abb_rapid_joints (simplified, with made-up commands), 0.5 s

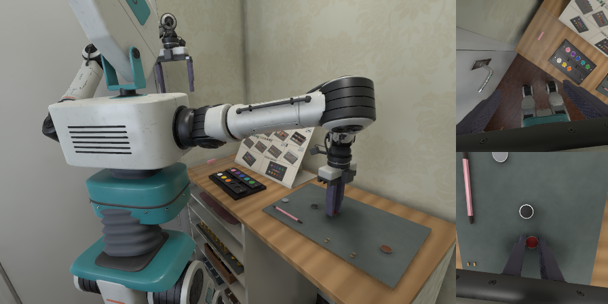R joints 58 114 -85 107 -84 64 -53, 222 -592 26, 0 0 -100, 69 -72 0, 25. L joints 135 6 -99 57 -49 111 -125, 439 37 436, 0 0 -100, 0 -100 0, 128. Torso joints 352. Base. Camera -470 -430 480, 91 26 -33, 25 -97 -7
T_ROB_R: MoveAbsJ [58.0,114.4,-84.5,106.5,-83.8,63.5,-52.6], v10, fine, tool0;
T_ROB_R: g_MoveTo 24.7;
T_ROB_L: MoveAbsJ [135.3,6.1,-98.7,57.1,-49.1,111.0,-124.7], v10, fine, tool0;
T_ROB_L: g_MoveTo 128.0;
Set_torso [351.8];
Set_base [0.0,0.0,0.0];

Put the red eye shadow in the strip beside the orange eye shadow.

T_ROB_R: MoveAbsJ [58.2,116.3,-79.9,109.3,-82.9,67.9,-51.0], v60, fine, tool0;
T_ROB_R: g_MoveTo 15.0;
